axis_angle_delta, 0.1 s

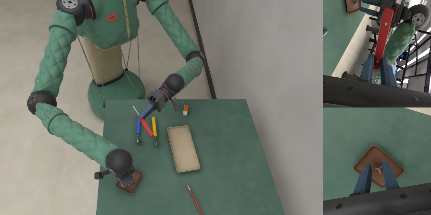R 953 -471 892, 0 3 -100, -99 12 0, 24. L 811 -289 1031, 17 -95 -26, 5 -26 96, 15. Camera 1231 -590 1854, -41 40 -82, 60 79 8

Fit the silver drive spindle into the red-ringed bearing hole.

right position: -0.1 0.0 -0.2
left position: 0.0 0.0 0.0; gripper: 0.0
